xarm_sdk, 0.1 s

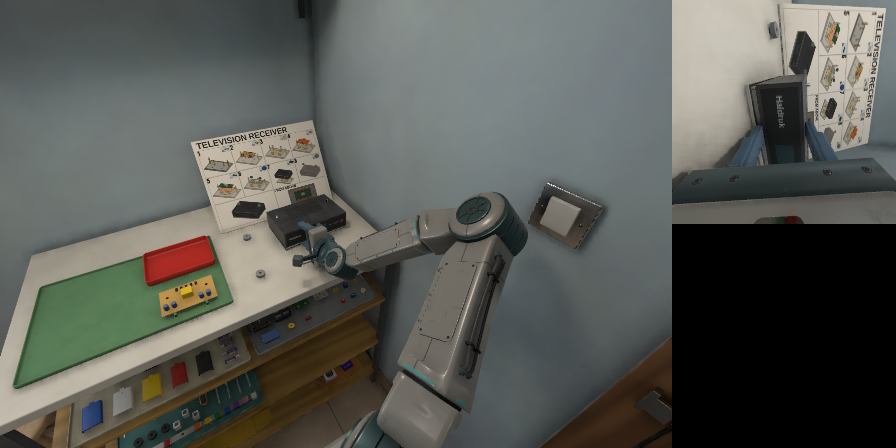R 673 -158 895, 97 4 -25, 25 0 97, 55. Base. Camera 0 108 1485, 69 -39 -61, -49 -87 0
arm.set_servo_cartesian([672.7, -157.7, 894.5, 104.6, -0.5, 92.5])
arm.set_gripper_position(424)
base.move(0.0, 0.0, 0.0)

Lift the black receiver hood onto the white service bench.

arm.set_servo_cartesian([671.7, -157.3, 893.9, 102.0, 0.0, 92.5])
arm.set_gripper_position(346)
